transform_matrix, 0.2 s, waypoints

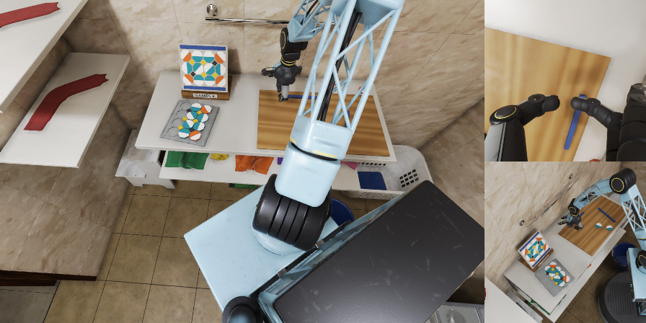R 559 -410 80, 6 0 -100, 88 -46 5, 17, tips 0 -21 158, 30 119 162, 0 19 160, -30 123 158. Camera -5 168 854, 40 -26 -88, -55 -84 0
matrix: 0.464 0.884 0.056 0.559 0.885 -0.465 0.000 -0.410 0.026 0.049 -0.998 0.080; gripper: 0.017; thumb: 0.000 -0.021 0.158; index: 0.030 0.119 0.162; middle: 0.000 0.019 0.160; ring: -0.030 0.123 0.158

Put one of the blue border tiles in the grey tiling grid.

matrix: 0.530 0.846 0.058 0.546 0.848 -0.531 -0.006 -0.472 0.026 0.052 -0.998 0.060; index: 0.030 0.122 0.159; ring: -0.030 0.125 0.156
